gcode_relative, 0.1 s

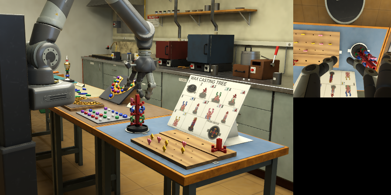R 504 -122 198, 1 0 -100, 21 98 0, 27, tips 0 -26 176, 30 122 160, 0 24 178, -30 124 157. Base. Camera -616 -1223 480, 71 68 -19, 70 -72 1

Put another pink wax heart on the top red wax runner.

G91 G1 X-5.7 Y-20.9 Z-4.6 A0.3 B-0.1 C0.0 S26.8
